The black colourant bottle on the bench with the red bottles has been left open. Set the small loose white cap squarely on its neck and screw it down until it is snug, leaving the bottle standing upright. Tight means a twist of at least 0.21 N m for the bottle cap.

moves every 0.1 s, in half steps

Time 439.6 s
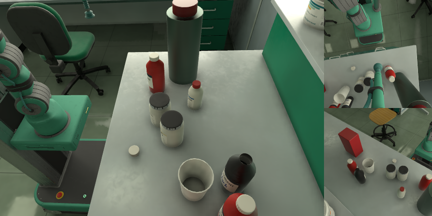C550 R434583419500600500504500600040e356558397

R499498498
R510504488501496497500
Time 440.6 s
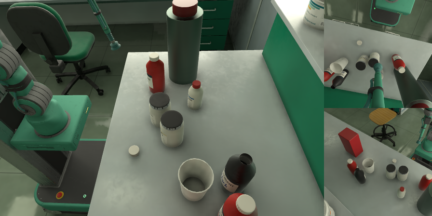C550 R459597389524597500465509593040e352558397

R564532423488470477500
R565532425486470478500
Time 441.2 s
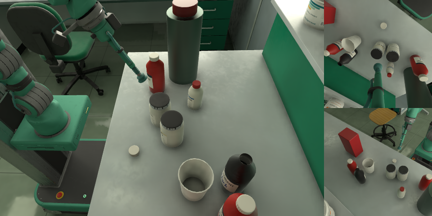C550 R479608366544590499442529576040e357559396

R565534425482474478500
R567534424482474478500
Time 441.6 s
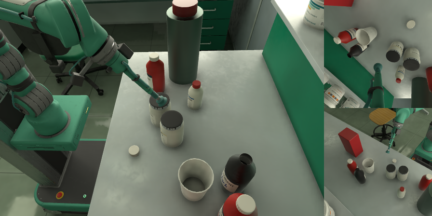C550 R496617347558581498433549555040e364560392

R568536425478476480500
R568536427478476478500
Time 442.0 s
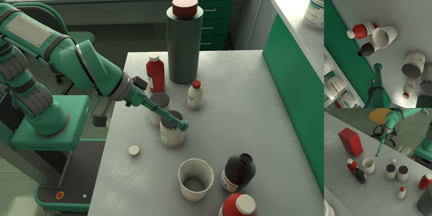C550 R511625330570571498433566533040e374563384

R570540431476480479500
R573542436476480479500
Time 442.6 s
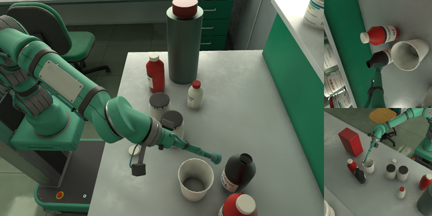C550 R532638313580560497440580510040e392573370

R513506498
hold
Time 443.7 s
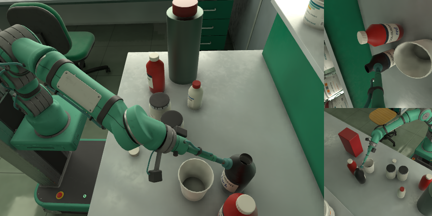C550 R540645313580560497441580510000e399578367

R521512501
R513510500
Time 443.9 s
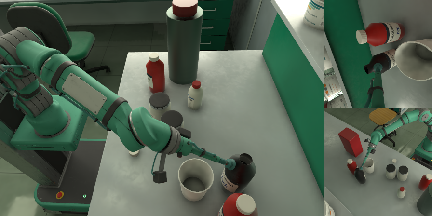C550 R542646313580560497441580510000e401579366

R509508500
R504502500
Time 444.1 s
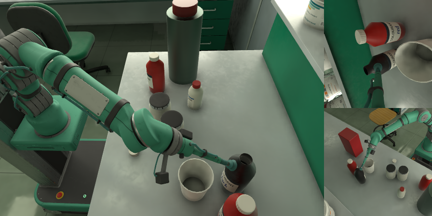C550 R543647313580560497441580510000e403580365

hold
hold
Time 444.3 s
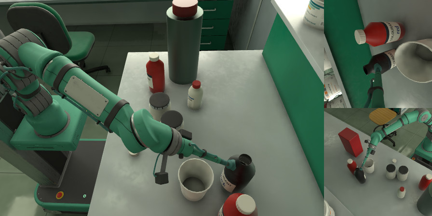C550 R543647313580559497441580509000e403581365

hold
hold
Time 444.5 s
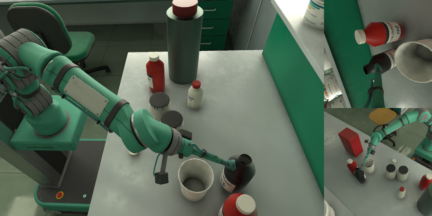C550 R543647313580559497441580509000e403581365

hold
R504496498
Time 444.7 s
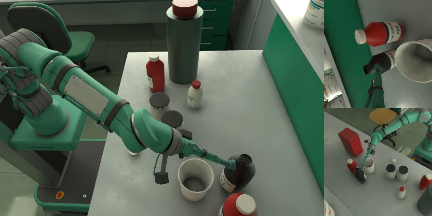C550 R543647313580560497441580509000e403581365

R504494498
hold
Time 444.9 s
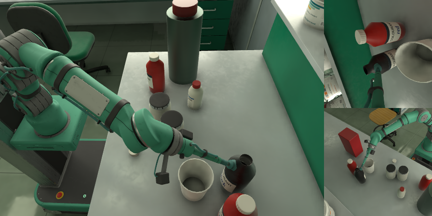C550 R543647312580560497441580510000e403581365

hold
hold
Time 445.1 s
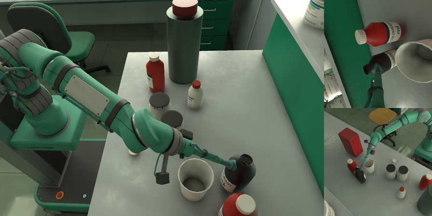C550 R543647312580560497441580510000e403581365

hold
hold
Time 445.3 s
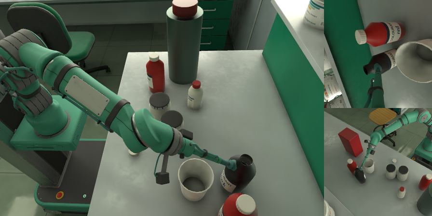C550 R543647312580560497441580510000e403581365

R500494509
R499492521
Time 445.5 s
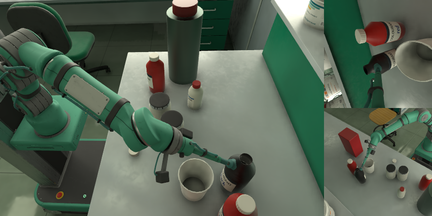C550 R543647314580560497441580509000e403580366

R496492536
R490494547
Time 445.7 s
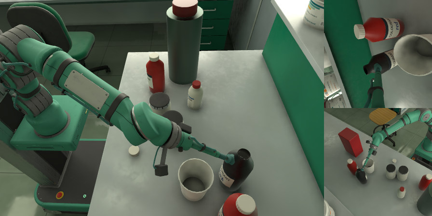C550 R542646318580560497441580509000e402579368

R479496556
R464494557
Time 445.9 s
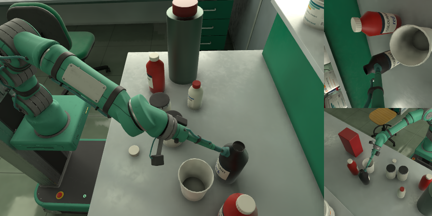C550 R539647324580560497441580510000e399576371

R453492553
R447494547
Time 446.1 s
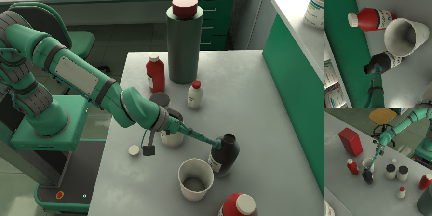C550 R534646330580559496441580509000e393573375

R445498541
R445498541
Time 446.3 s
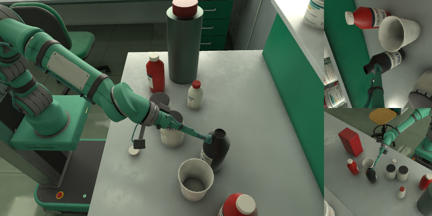C550 R527646335580559497441580510000e387571379

R450496539
R459496534
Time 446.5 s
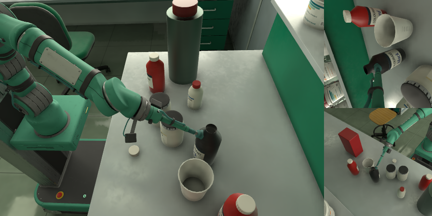C550 R522646339580560497441580510000e381569382

R472500525
R483500515
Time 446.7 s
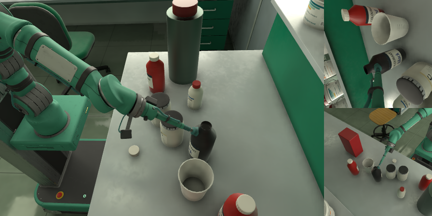C550 R519646342580560497441580509000e378568384

R493498508
hold
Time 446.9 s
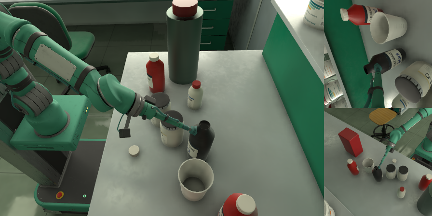C550 R518646342580560497441580510000e377567385

hold
hold
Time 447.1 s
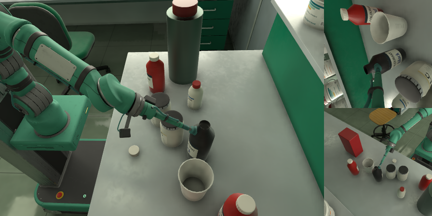C550 R518646343580560497440580510000e377567385

hold
hold
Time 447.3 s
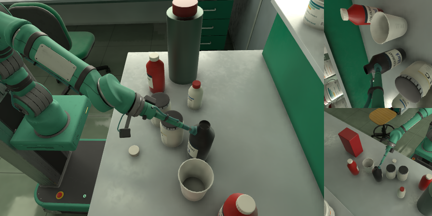C550 R518646343580560497441580510000e377567385

R502498499
hold
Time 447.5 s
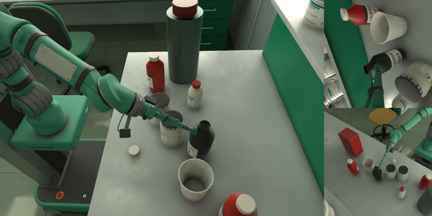C550 R518646343580560497441580509000e377567385

hold
hold
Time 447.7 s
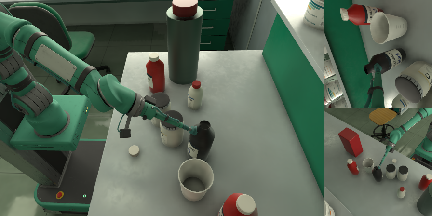C550 R519646342580560497441580509000e377567385

R502500499500500500530
hold
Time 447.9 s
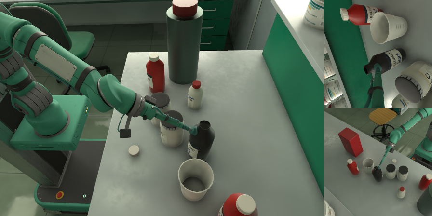C550 R519646342580560497440580509000e377567385

R500500500
hold
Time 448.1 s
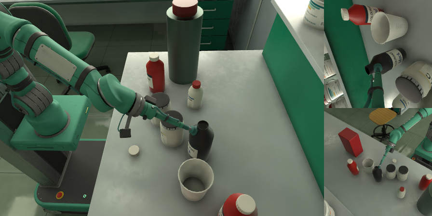C550 R519646342580560497441580509040e377567385

hold
hold
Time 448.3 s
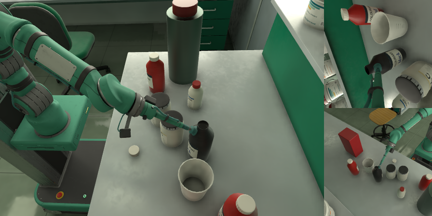C550 R519646342580560497441580509040e377567385

hold
R498498501
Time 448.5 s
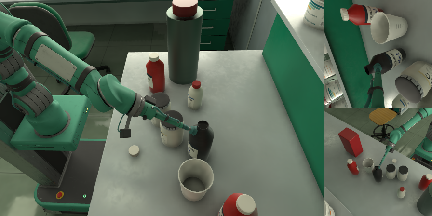C550 R519646342580560497441580509040e377567385

R483492502500500504500
R459482503499500512500
